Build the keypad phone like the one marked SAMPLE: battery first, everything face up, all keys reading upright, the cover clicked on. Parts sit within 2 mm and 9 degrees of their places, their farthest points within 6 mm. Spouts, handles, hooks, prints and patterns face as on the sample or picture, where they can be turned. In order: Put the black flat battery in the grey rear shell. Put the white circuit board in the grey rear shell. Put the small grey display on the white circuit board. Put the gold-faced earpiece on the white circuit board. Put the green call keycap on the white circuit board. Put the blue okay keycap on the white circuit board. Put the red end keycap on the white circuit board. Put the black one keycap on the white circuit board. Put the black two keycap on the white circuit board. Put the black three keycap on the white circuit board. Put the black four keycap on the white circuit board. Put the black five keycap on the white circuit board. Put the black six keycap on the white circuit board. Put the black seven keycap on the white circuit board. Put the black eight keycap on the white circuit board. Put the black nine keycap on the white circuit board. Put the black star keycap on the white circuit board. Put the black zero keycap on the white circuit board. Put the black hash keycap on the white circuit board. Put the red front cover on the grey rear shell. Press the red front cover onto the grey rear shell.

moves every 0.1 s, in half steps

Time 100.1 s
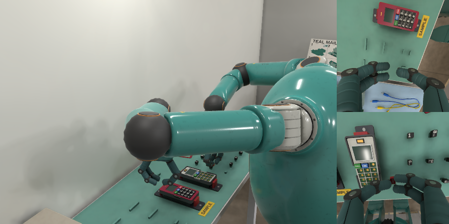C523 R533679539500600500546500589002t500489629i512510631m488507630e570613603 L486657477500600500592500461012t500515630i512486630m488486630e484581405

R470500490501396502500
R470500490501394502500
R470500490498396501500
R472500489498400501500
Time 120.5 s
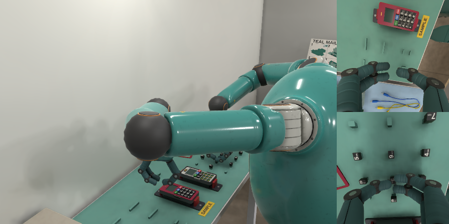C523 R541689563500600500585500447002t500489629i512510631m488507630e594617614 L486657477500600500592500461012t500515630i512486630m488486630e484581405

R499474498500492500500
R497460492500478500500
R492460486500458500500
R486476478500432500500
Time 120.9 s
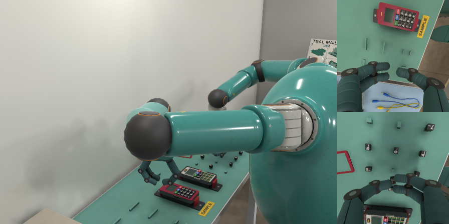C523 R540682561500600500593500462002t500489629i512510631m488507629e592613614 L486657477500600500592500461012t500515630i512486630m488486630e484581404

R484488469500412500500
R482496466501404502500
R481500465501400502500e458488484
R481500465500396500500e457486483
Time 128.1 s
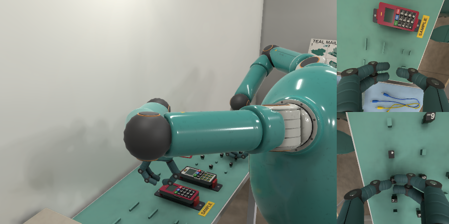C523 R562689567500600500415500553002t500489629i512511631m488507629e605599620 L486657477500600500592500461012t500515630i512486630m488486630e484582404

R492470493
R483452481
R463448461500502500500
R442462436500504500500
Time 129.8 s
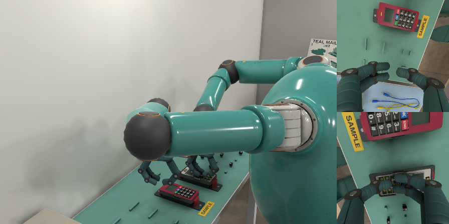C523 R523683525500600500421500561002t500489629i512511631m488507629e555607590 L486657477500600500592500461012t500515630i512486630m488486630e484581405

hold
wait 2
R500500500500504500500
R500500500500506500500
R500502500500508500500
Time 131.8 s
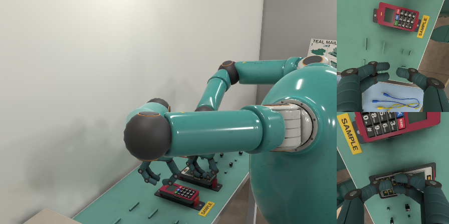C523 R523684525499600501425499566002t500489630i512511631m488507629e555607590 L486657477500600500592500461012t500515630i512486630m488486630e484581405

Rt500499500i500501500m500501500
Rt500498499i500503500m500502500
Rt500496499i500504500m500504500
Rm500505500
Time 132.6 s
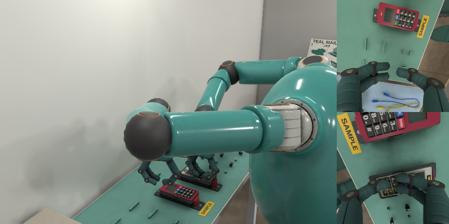C523 R523684525499600501425499566011t500485629i512514631m488513630e555607590 L486657477500600500592500461012t500515630i512486630m488486630e484581405

R501492504
R504486522500498500500
R508484544500496500500
R517490575500494500500
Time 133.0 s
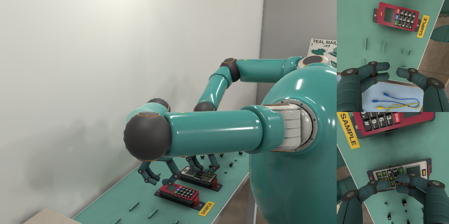C523 R524681530499600501424499565012t500485629i512514631m488513630e558605594 L486657477500600500592500461012t500515630i512486630m488486630e484581404

R523496603499492498500
R526500623499490498500
R527502631500490500500
R528502629500490500500
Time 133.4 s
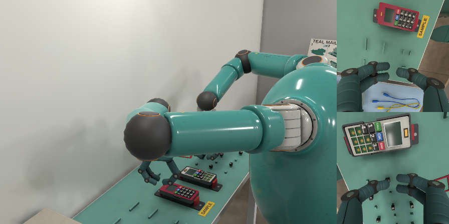C523 R529681555500600500420500560012t500485629i512515631m488513630e576601609 L486657477500600500592500461012t500515630i512486630m488486630e484581404

R527506628500488500500e592472545
R522518614500490500500
R519530591500492500500
R513538560
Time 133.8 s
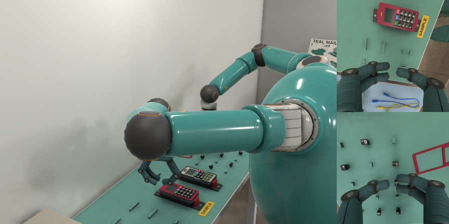C523 R534683577500600499416500555012t500485629i512515631m488513630e594598617 L486657477500600500592500461012t500515630i512486630m488486630e484581404

R506536531
R501524512
R500510503
R499502498
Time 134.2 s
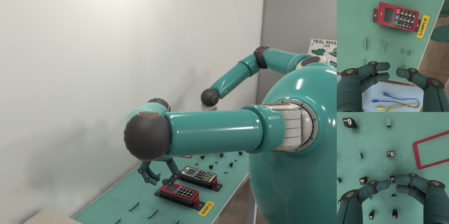C523 R536690583500600500415500553012t500485629i512515631m488513630e595600617 L486657477500600500592500461012t500515630i512486630m488486630e484581405

hold
R500500500500498500500
hold
hold
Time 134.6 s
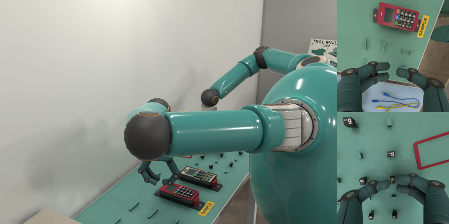C523 R536690583500600500415500553012t500485629i512515631m488513630e595600617 L486657477500600500592500461012t500515630i512486630m488486630e484581405

Rt500503500i500496499m500497500
Rt500505500i500495499m500495500
Ri500495499
Rt500504500i500495500m500495500
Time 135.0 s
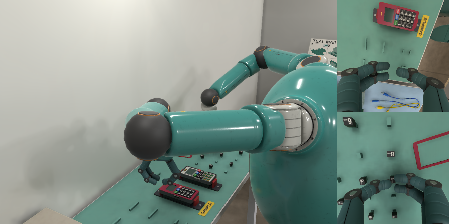C523 R536690583500600500415500553004t500489629i512511630m488509630e595600617 L486657477500600500592500461012t500515630i512486630m488486630e484581405

Rt500499500i500500501m500495500
Rm500498500
Rt500501499i500498499m500501500
Rt500502499m500501499
Ri500498499
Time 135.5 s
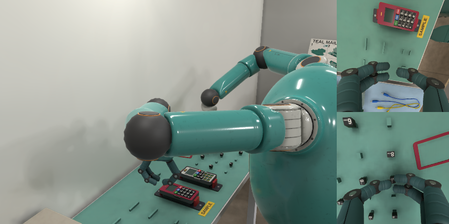C523 R536690583500600500415500553003t500489629i512510631m488507630e595600617 L486657477500600500592500461012t500515630i512486630m488486630e484581405

R499492498
R499484496
R498466484500502500500
R493452465
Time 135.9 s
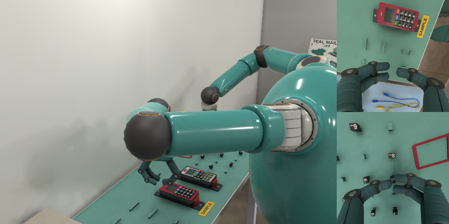C523 R535686582500600500415500553002t500489629i512510631m488507629e595598617 L486657477500600500592500461012t500515630i512486630m488486630e484581405

R486458432502504499500
R482476401502506499500
R478490379500506500500e415510464
R476496373499506498500
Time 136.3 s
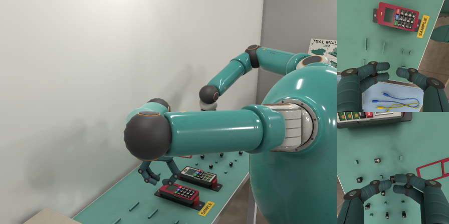C523 R532680562500600500417500556002t500489629i512510631m488507629e582598612 L486657477500600500592500461012t500515630i512486630m488486630e484581405

R475500368499506498500
R477502374500506500500
R480506392500506500500
R484510417
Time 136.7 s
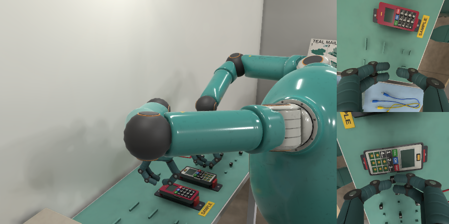C523 R526680535500600500420500560002t500489629i512510631m488507629e562603598 L486657477500600500592500461012t500515630i512486630m488486630e484581405

R488512448498502501500
R495512476498502501500
R500510493
R502504499500500500500
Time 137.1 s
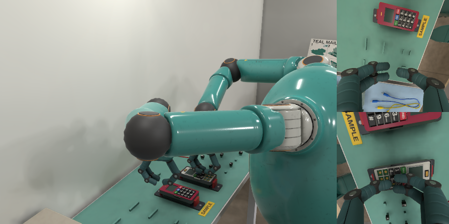C523 R525682528500600500421500561002t500489629i512510631m488507629e558606593 L486657477500600500592500461012t500515630i512486630m488486630e484581405

hold
hold
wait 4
R501502502
R501504502500498500500
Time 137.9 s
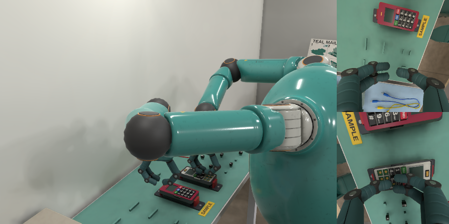C523 R525682528500600500421500561002t500489629i512510631m488507629e558606593 L486657477500600500592500461012t500515630i512486630m488486630e484581404

R500506500
hold
R500502500
hold
hold
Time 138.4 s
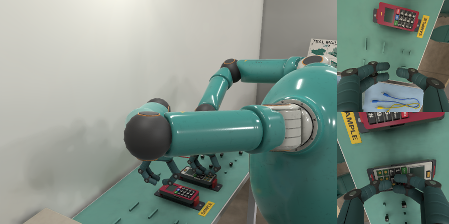C523 R525683528500600500420500560002t500489629i512510631m488507629e558606593 L486657477500600500592500461012t500515630i512486630m488486630e484581404

Ri500499499
Rt500501500i500499500
Rt500498500i500502500m500502500
Rt500496500i500503500m500503500
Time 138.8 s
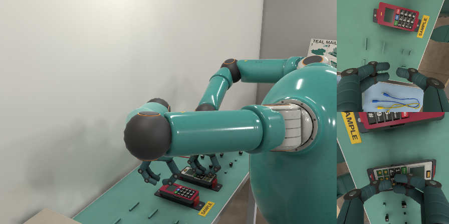C523 R525683528500600500420500560003t500489629i512511631m488507629e558606593 L486657477500600500592500461012t500515630i512486630m488486630e484581404

Rt500496500i500504500m500506500
Rm500505501
hold
Ri500500499m500502501
R500498500
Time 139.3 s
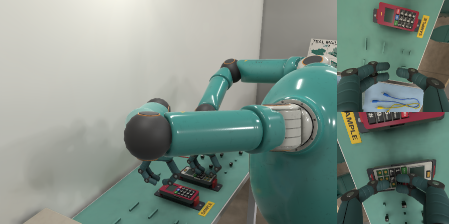C523 R525683528500600500420500560011t500485629i512514631m488513630e558606593 L486657477500600500592500461012t500515630i512486630m488486630e484581405

R500494500500502500500
R502488506500510500500
R507486515500526500500
R512488529500548500500
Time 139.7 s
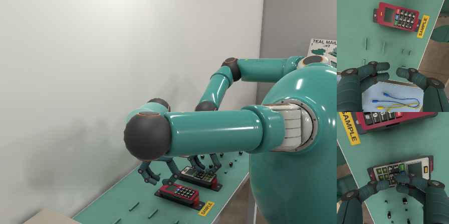C523 R525682529500600500424500565012t500485629i512514630m488514630e559605595 L486657477500600500592500461012t500515630i512486630m488486630e484581404

R517494542499572498500
R520498550499590498500
R522500556500600500500
R524504557502602499500
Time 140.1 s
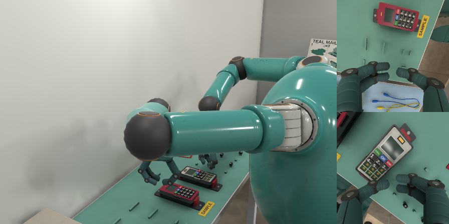C523 R530680540500600500480500598012t500485629i512514630m488514630e568607603 L486657477500600500592500461012t500515630i512486630m488486630e484581404

R525508556500600497500e551506537
R521518547499588498500e545510529
R515532536500568500500
R509538526500544500500
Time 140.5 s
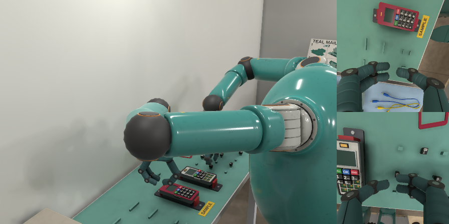C523 R534683550500600500539500592012t500485629i512514630m488514631e578610609 L486657477500600500592500461012t500515630i512486630m488486630e484582404

R504534512500522500500
R501522504500508500500
R500510500
hold
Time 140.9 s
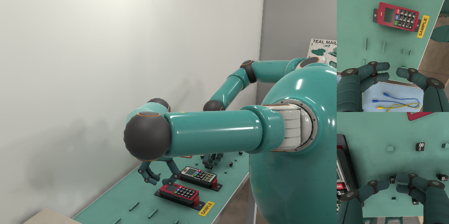C523 R535690552500600500553500585012t500485629i512514630m488514631e580613609 L486657477500600500592500461012t500515630i512486630m488486630e484582404

hold
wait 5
Rt500505500i500496500m500496500
R497500500i500495500m500495500
Rt500505500i500495500m500495500
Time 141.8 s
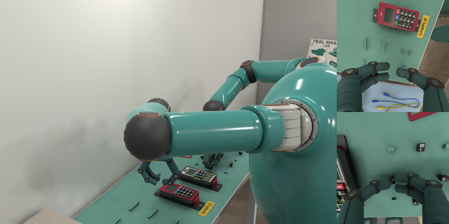C523 R535690552500600500553500585004t500489629i512511631m488510631e580613609 L486657477500600500592500461012t500515630i512486630m488486630e484582404

R500500500t500504500i500495500m500495500
Rt500499500i500500499m500495500
Rt500500499i500498499m500500499
Rt500501498i500498498m500501499
